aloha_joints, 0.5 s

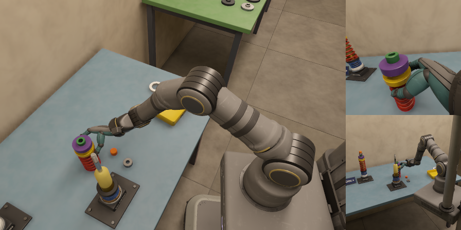R joints 19 57 -6 91 118 46 -78, 622 -80 106, 38 72 -58, 89 -46 0, 53, tips 12 9 105, 18 75 107, 4 74 105. Torso joints 534. Base. Camera 320 298 852, 4 -60 -80, -99 -11 4
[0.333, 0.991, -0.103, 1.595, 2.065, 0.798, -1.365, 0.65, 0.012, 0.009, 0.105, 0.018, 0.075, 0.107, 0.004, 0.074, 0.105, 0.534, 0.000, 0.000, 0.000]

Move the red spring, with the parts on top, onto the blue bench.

[0.339, 1.035, -0.097, 1.573, 2.086, 0.813, -1.390, 0.47, 0.017, 0.044, 0.096, 0.019, 0.062, 0.107, 0.005, 0.052, 0.100, 0.534, 0.000, 0.000, 0.000]
